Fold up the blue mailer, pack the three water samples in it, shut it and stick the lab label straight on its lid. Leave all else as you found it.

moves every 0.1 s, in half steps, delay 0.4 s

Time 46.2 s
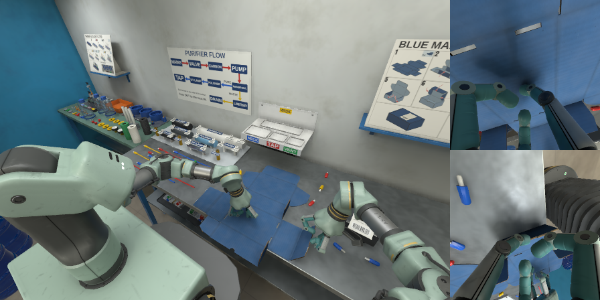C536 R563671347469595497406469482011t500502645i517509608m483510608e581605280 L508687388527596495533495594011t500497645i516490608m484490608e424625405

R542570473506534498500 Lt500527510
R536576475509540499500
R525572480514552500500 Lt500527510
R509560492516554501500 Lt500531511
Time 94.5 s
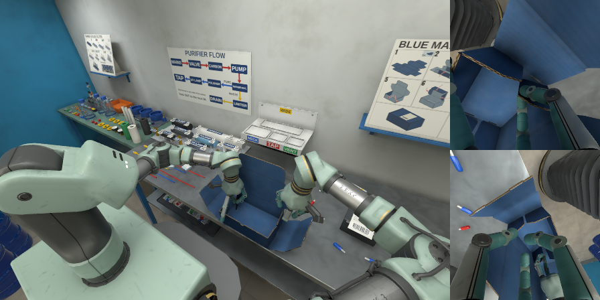C536 R540648359487599511401487508032t500477647i506504641m464521646e580594288 L494677399503600503446499584070t500498642i597444627m491489641e423613409

R584534439508498509500i492495488
R580548443508498509500i495497490
R575554446508500509500i497498492
R553542461i498499493
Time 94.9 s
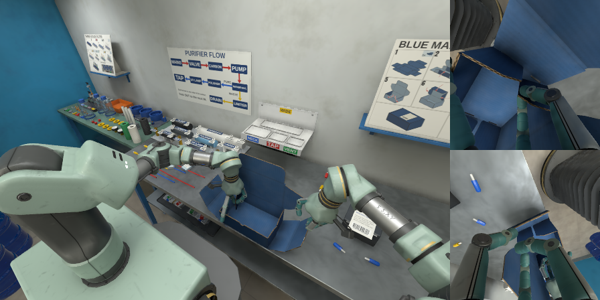C536 R557649348483597515402482506035t500477647i490494627m464521646e583596271 L494677399503600503446499584070t500498642i597444627m491489641e423613409

Rt500503497i499499493
Ri499500494
Rt500503497i500500494
R497500499t500503497i500500494
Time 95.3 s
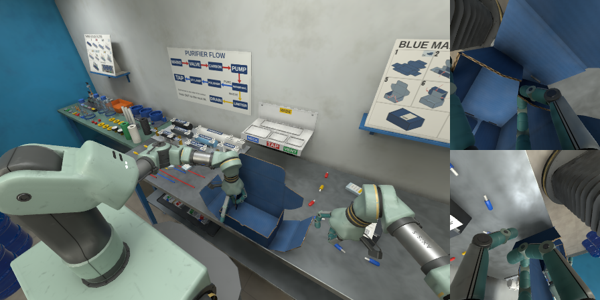C536 R570656339478596520403477504041t500477647i482490614m464521646e584599257 L494677399503600503446499584070t500498642i598444627m491489641e423613409

Rt500503497i500500494
R496504501t500503497i500500494
R488532508500498500500t500503497i501500494
R480564516i501501495
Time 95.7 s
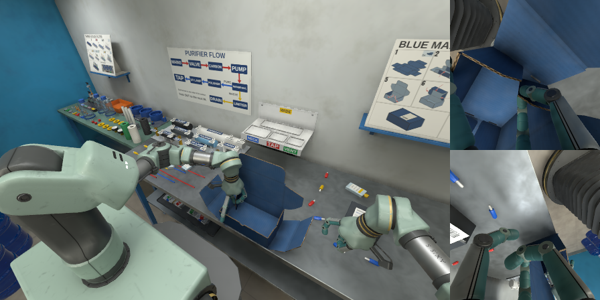C536 R574659336477595521403476504040t500480644i481489608m464521646e583600254 L494677399502600503446499584070t500498642i598444627m491489641e423613409

R471590522501498502500i501501496
R465596527502500503500
R447574536505500507500
R428542547507500510500
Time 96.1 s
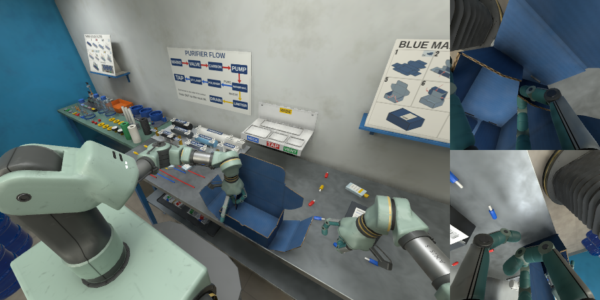C536 R574660337477595521403476504037t500484640i481489599m464521646e583601254 L494677399502600503446499584070t500498642i598444627m491489641e423613409

R418504557512500518500
R416476558520500525500
R416464558525500533500e494524519
R415466556530498540500
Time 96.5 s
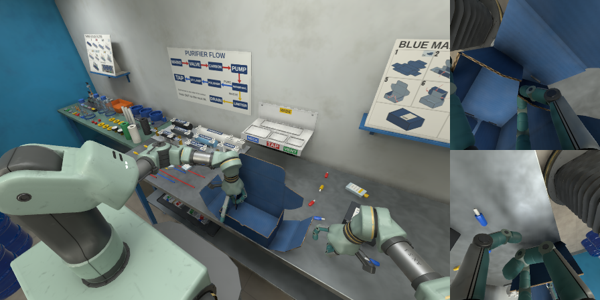C536 R569674340475594521403474503036t500485639i482490596m464521646e582608258 L494677399502600503446499584070t500498642i598444627m491489641e423613409

R413476557532498546500
R410486560534498549500m499505501
R407498562530498540500m498509502
R408508561523500526500m496512502
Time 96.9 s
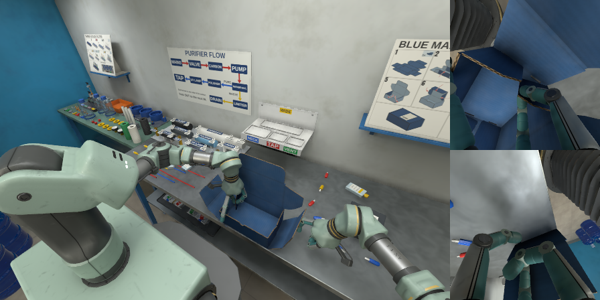C536 R556673349465589529407463500035t500485639i482490595m464520646e581613262 L494677399503600502446499584070t500498642i598444627m491489641e423613409

R426512548502500496500m495515501 L498510497501500502500
R442514533480500468500m491517501 L498508497
R455512523463498446500m490518501 L501504497i498498500
R464510518453498432500m490519501 L501502497i496495501
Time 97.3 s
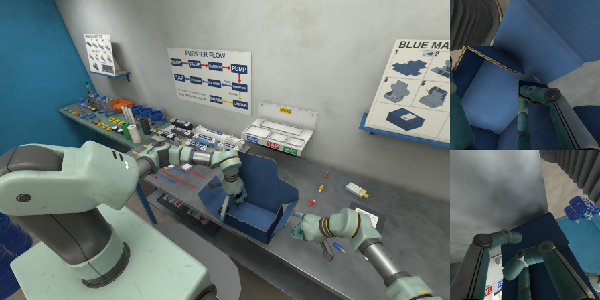C536 R543670358445572543419442491033t500485639i482490595m466518647e579621263 L495676400503600503446499584069t500499642i598445627m491490640e423613410

R471508515451498429500m490519501 Li494493501
R478504510450498428500m490520500 Li494492501
R490502507452500426500m492512499 Li494493501
R499498503455500431500m498496500 Li500500499
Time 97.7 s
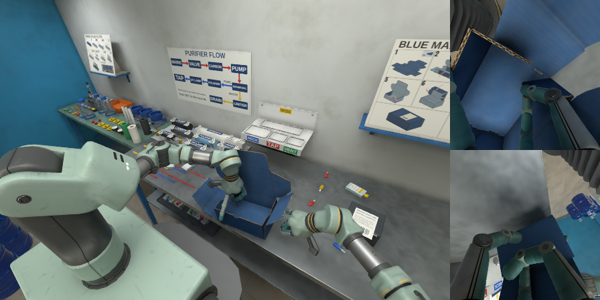C536 R536672364450576541415448495032t500485639i482490595m468518646e578621271 L494676400502600503447499585069t500500643i600446626m486499639e422612410

R502498499469502451500m504487500 L499494498i503504500
R502496499m507486500 Li505506499
Rm508487500 Li505503498m508503494
R501498497497500495500m504494500
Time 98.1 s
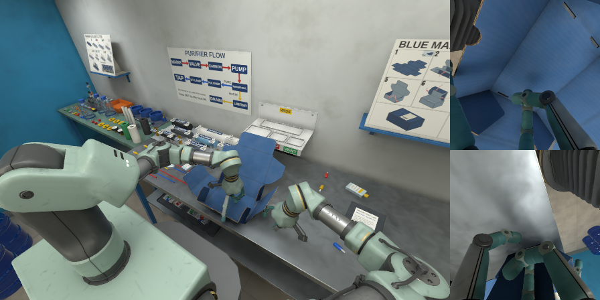C536 R533675365476595521403475503044t500485639i482490595m459535647e576610292 L494677400502600503447499585073t500484631i594439627m495503636e423613409

hold
R499498498
hold
Rm500501500
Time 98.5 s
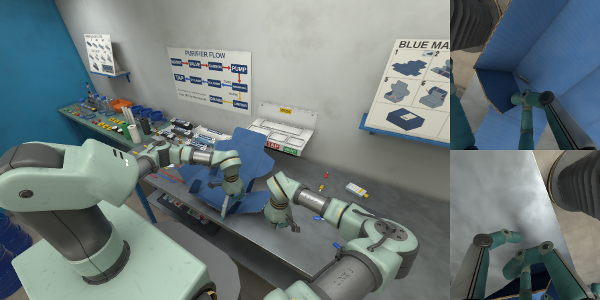C536 R534675365502600505400501505037t500485639i482490595m463523647e571603305 L494676400502600503446498584074t500483630i596443627m495502637e424612409

R500498500 L498496497
hold
Rm500501500
hold
R497498499
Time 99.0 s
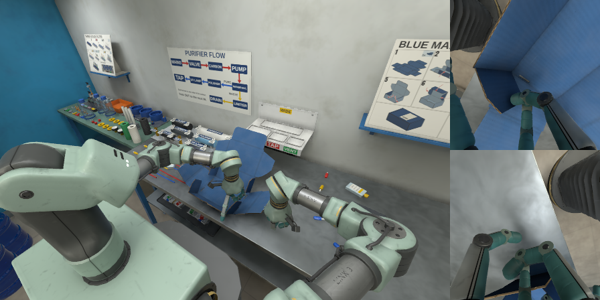C536 R534675365503600504400502505035t500485639i482490595m464520647e571603305 L494676400502600503446498584075t500483630i597443627m495501638e423612409

Rm499500500
Rm499499500
hold
Rm499499500
hold
Rm499500500 L496496498
Rm500501500
hold
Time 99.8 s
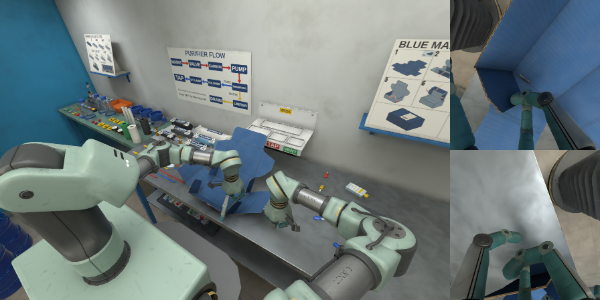C536 R534675365502600504400502505035t500485639i482490595m464520647e571603305 L494676400502600503446498584074t500483630i597443627m495501637e423612410

Rm501502500
Rm500501500
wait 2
R534484472 L499478498
R566470447 L499458498
R591448425501502502500 L499440498
R596432417502502506500 L498434497498502501500
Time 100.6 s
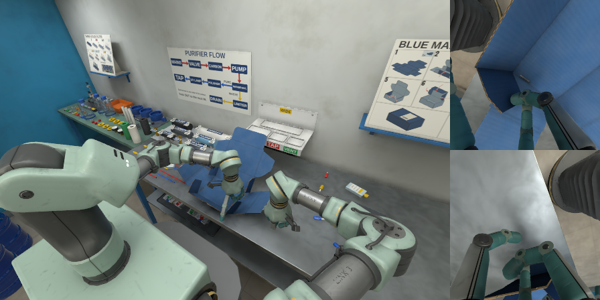C536 R534675365503600504400502505035t500485639i482490595m464521647e571603305 L494676400502600503446498584074t500483630i597443627m495501637e423612410

R592418415501502509500 L493432500498506501500
R586412417500502510500 L487434506498512501500
R584408418500502510500 L480440516500522500500
R582406419501502512500 L473446524500530500500
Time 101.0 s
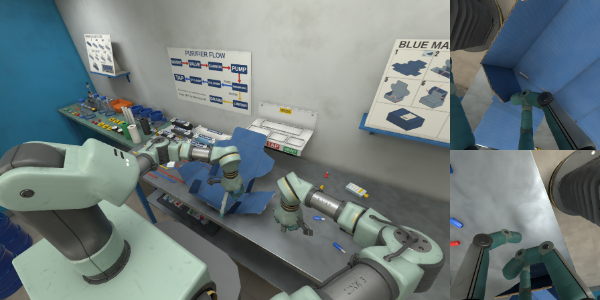C536 R543670358502600505400502506035t500485639i482490595m464521647e575600297 L494670400502600503446498584074t500483630i597443627m495501637e423609410

R584406420501502512500 L468454527500534500500
R579410424502502511500 L466460528501536502500
R557434441 L473472521501528502500
R532460466
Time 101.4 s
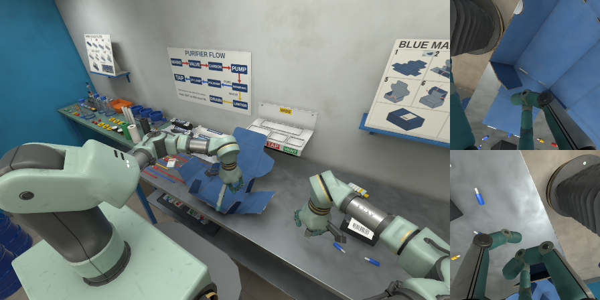C536 R556659347498600505400497507035t500485639i482490595m464521647e582593279 L493662401502600503451499587074t500483630i597443627m495501637e422602412

hold
hold
hold
hold
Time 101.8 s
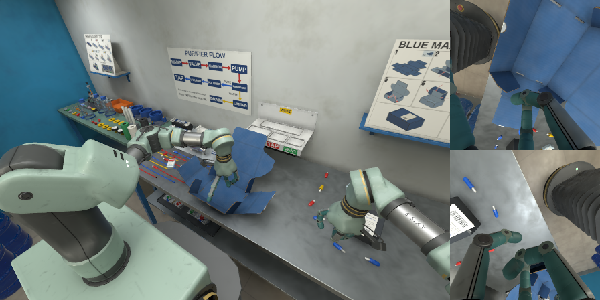C536 R569645335492599507401491508035t500485639i482490595m464521647e584587262 L488655405502600503469498595074t500483630i597443627m495501637e417597413

hold
hold
R494496499
R494496499
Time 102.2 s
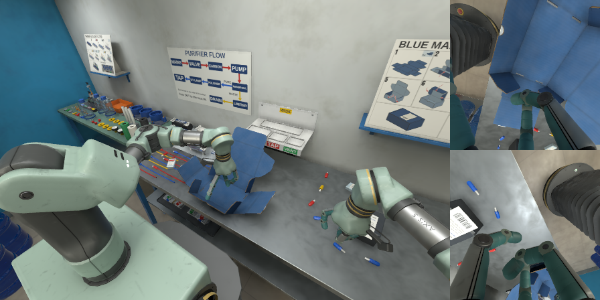C536 R570644334491599506401491508035t500485639i482490595m464521647e584586260 L488655406502600503470498595074t500483630i597443627m495501637e416596413

hold
hold
hold
Lt500506502i491505509m488489508
Lt500511506i486508512
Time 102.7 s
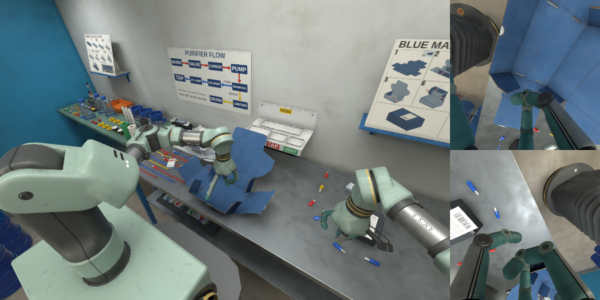C536 R570644334492599506401491508035t500485639i482490595m464521647e584586260 L488655406502600503470498595074t500483630i597443627m495501637e416596413

Lt500510504i486508512m488489508
Lt500510504i488508510m486490506
Lt500519512m485490505
Lt500526515m485491504
Lt500527514i498501501m484491503
Lt500526508m484491501
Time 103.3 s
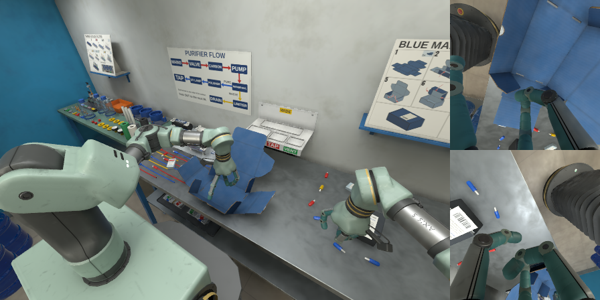C536 R570644334492599506401491508035t500485639i482490595m464521647e584586260 L488655406502600503470498595068t500491634i586450637m485492645e416596413

Lt500524504m484490501
Lt500524502m484490499
Lt500524501m484490499
Lt500524499m483491497
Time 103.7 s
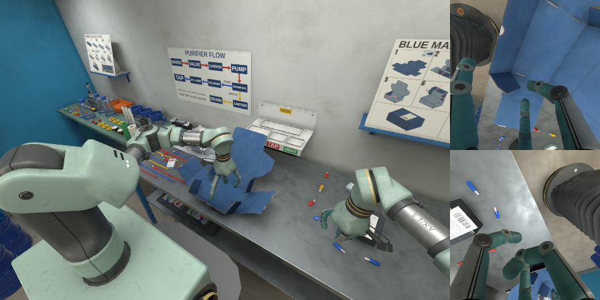C536 R570644334492599506401491508035t500485639i482490595m464521647e584586260 L488655406502600503470498595076t500512647i580454642m470483650e416596413

Lt500524497m483491496
Lt500524495m484491495
Rt500490501i501500508m489506500 Lt500524493m487492495
Rt500486503i505503512 Lt500519493m490494496
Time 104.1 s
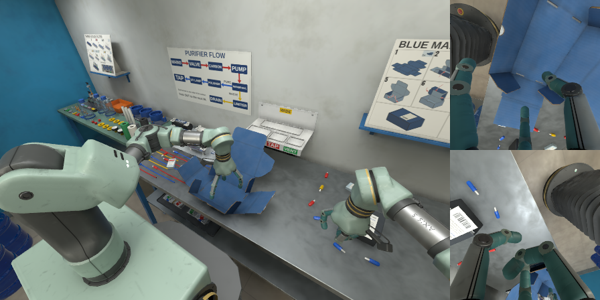C536 R570644334492599506401491508035t500485639i482490595m464521647e584586260 L488655406502600503470498595115t500546653i579454642m449470650e416596413

Rt500486503i506503513 Lt500514494m493496497
Rt500486502i506504513 Lt500509496m495497498
Rt500486501i507504513 Lm495497498
Rt500487500i508505512
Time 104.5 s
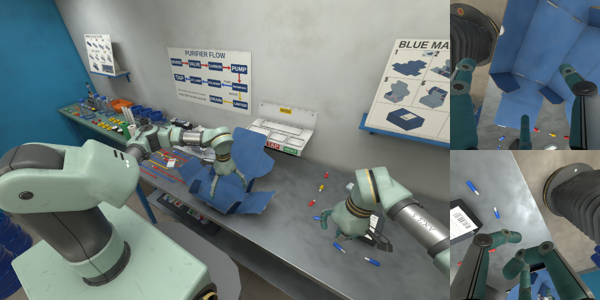C536 R570644334492599506401491508038t500483639i482490597m463522647e584586260 L488655406502600503470498595142t500576649i579454642m430460646e416596413

Rt500492499i509505512
Rt500497498i510505511
Ri510506511
Rt500501498i511506510
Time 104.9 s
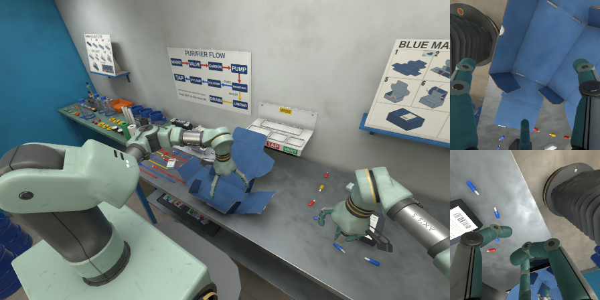C536 R570644334492599506401491508052t500465642i489494613m454527647e584586260 L488655406502600503470498595142t500591642i579454642m423455643e416596413

Ri512507509
Rt500501499i512507509
Ri513507508
Rt500498502i513508507
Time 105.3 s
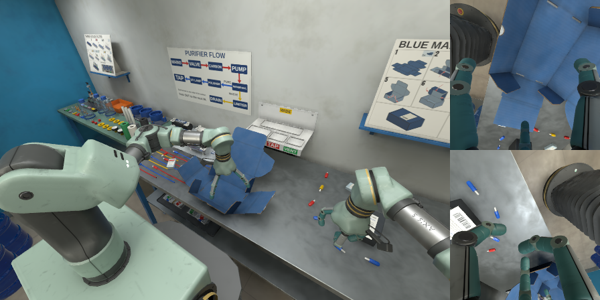C536 R570644334492599506401491508049t500458641i499499626m454527647e584586260 L488655406502600503470498595142t500591642i579454642m421454642e416596413

Rt500495504i514508506
Rt500493505i514508505 L497498502500506500500
Rt500492504i515508504 L484504519500536500500
Rt500491503i515509503 L471512535499572503500
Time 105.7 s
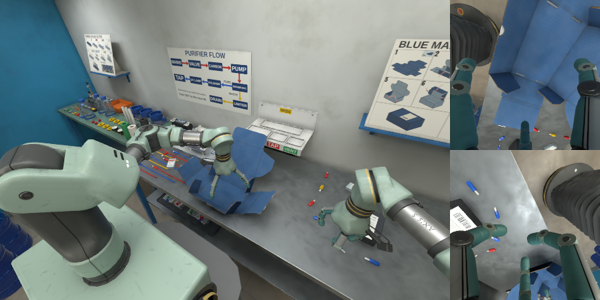C536 R570644334492599506401491508057t500459640i513507638m454527647e584586260 L488655406502600503470498595142t500591642i579454642m421454642e416596413

Rt500494502i515509502 L458518548498600504500
Ri515509501 L453526555498614504500
Ri516509500 L453546555498614504500
Ri516509499 L456572550497604502500
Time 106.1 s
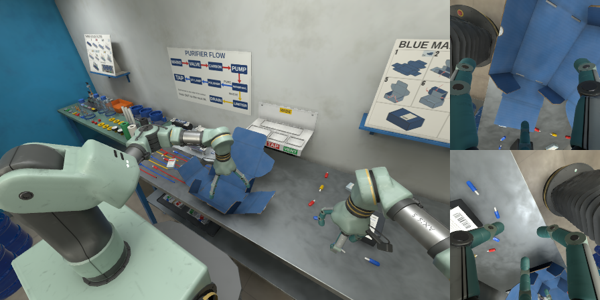C536 R570644334492599506401491508074t500452645i529517644m454527647e584586260 L487655406502600503475498597142t500591642i579454642m421454642e416596413

Ri516509498 L468604534498576501500
Ri516509496 L479620519
Ri516509495 L490596507
Ri516509494
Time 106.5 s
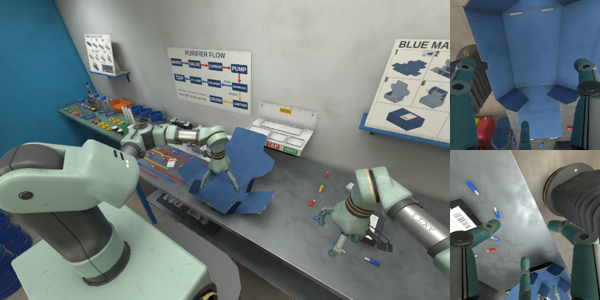C536 R570644334492599506401491508092t500446647i547527646m454527647e584586260 L481659414501600501529499596142t500591642i579454642m421454642e410594414

Ri514508494 L497522499
Ri511507495
Ri508505496
Ri506504497
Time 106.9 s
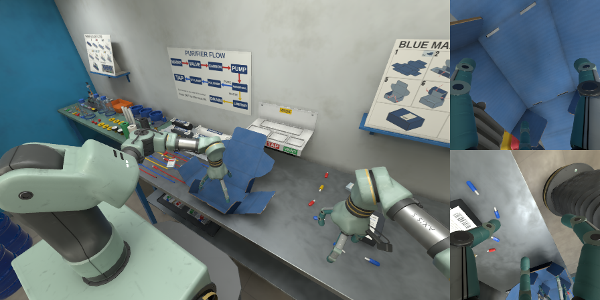C536 R570644334492599506401491508106t500446647i565538643m454527647e584586260 L477676418500600499558501581142t500591642i579454642m421454642e408601413

Ri506503498 L499502498
Ri505503498 L501528502
Rt500501500i505503498 L501554504500502500500
Ri505503497 L499566503
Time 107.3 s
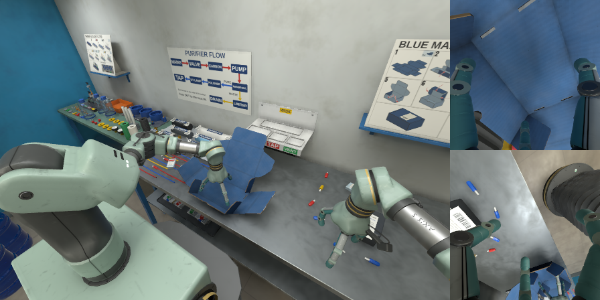C536 R570644334492599506401491508118t500446647i580546637m454527647e584586260 L477679418500600500559500581142t500591642i579454642m421454642e408603413

Rt500502500i505503497 L498560501
Ri505503496 L499540498
Rt500502499i505503496
Ri505503496 Li498499500
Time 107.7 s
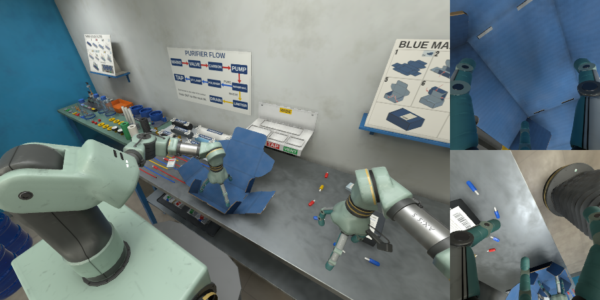C536 R570644334492599506401491508123t500446647i587550635m454527647e584586260 L478682419500600500559500581142t500591642i579454642m421454642e409605413

R498498501 Li496499501m501500501
Ri504502497 Li495499502m502501502
Li493499503m503501502
Li492499504m504501502
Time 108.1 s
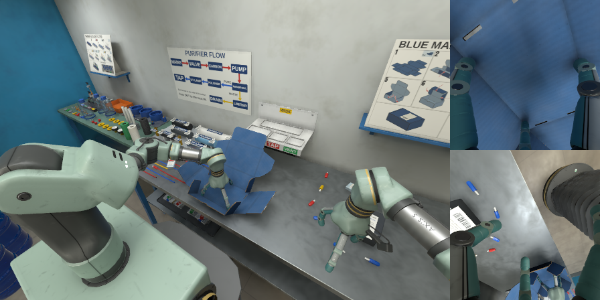C536 R569643333492599506401491508126t500448646i592553631m454527647e584586260 L478688419501600501559499581142t500591642i581455642m420454642e410609412

L497514495i490499504
Rt500501500 L504514485
L515514473
L531514454
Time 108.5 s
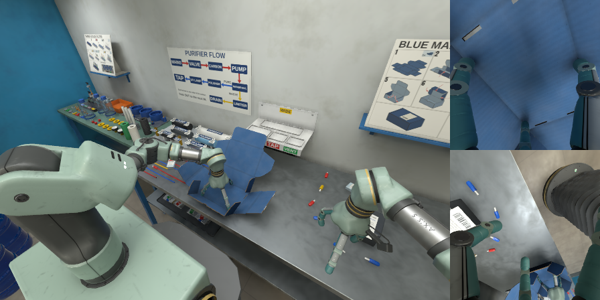C536 R569643333492599506401491508130t500449646i598557626m454527647e584586260 L478688420501600501559499581142t500590643i580454641m420454642e410609412

L545514438i498501501m501500500
L552514428498498501500i497501502
L554514424i496502502m502499500
L555514421i493501503
L556514423i489499504m501498500
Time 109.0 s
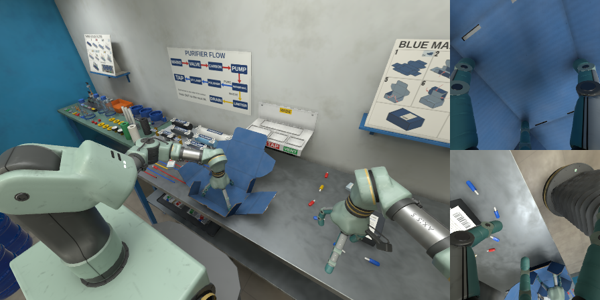C536 R569643334492599506401491508129t500450646i598557627m454527647e584586260 L480688418501600501559499581142t500590643i580454642m420455642e412609412

L554514424i486498505
L556514423498500501500
L556514423
L555514421
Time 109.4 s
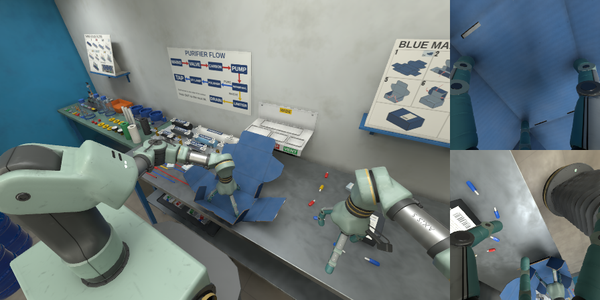C536 R569643333492599506401491508129t500450646i598557627m454527647e584586260 L488688408501600500558499581142t500591642i583456641m421455642e420611411

L555514421
L553514422497500502500
L554514424
L553516425
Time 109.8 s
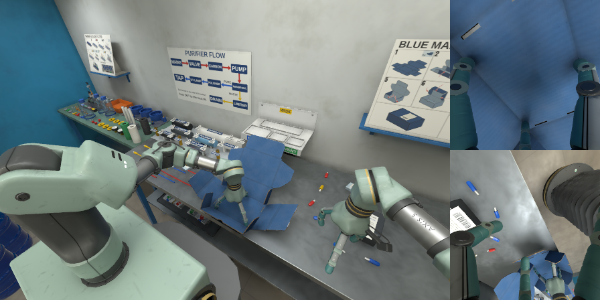C536 R569643333492599506401491508129t500450646i598557627m454527647e584586260 L497688397501600501558499582142t500590643i581454641m420455642e429612408

L547516431497500499500i499500501m501499501
L538516442i499500501m502499501
L525516459i498500502
L512514475498500501500i494499503m502499501
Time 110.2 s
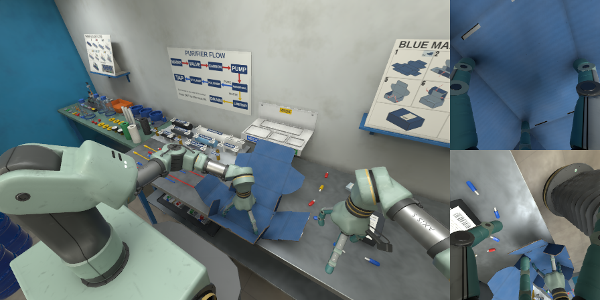C536 R569643333492599506401491508129t500450646i598557627m454527647e584586260 L506688387500600501557499582142t500590642i580454641m420455642e439613404

Li490498504
L498514489i487496504m500498500
hold
hold
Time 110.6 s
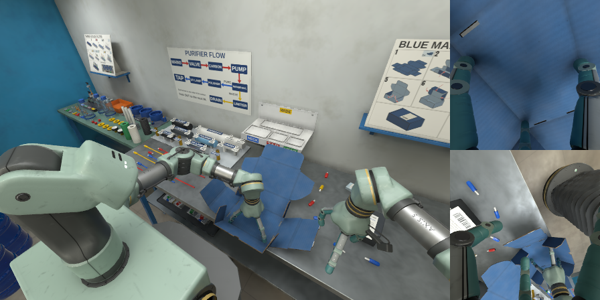C536 R569643333492599506401491508129t500450646i598557627m454527647e584586260 L513688379501600500557499582142t500591642i583455641m421455642e447615400

L497490492
R498498501498500501500 L495462493
R491496508496500501500 L495416496i499502501m501499500
R480492516492500498500 L491372504500496500500
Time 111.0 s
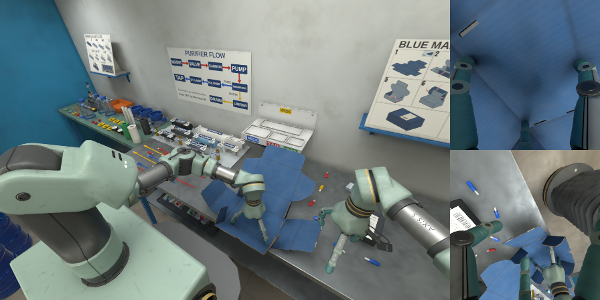C536 R569643334492599506401491508129t500450646i598557627m454527647e584586260 L514688378501600500557499582142t500590642i582454641m421455643e448615400

R473490524489500498500 L476348511500484500500i506503498
R473490524489500498500 L469364512500478500500
L472410509500480500500
Lm499501500
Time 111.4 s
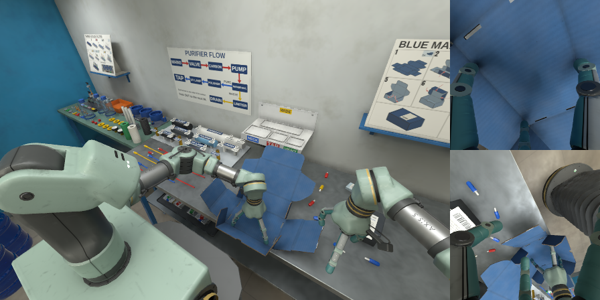C536 R570644334491599506401491508129t500450646i598557627m454527647e584586261 L514684377500600500557500582142t500591642i573452644m421453643e448612400

L493482500
hold
hold
hold
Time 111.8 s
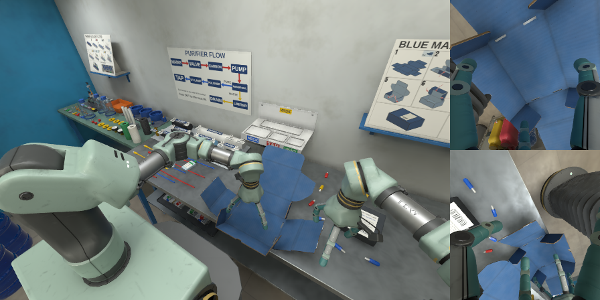C536 R566643337492600500401492508129t500450646i598557627m454527647e583584268 L510664379500600500550500587142t500591642i579455642m422454643e445599404

R492496503 L494488502500496500500
R490496507 L485476506500488500500
R486496515496500501500 L451458514500456500500
R480494521492500498500 L415444522500422500500
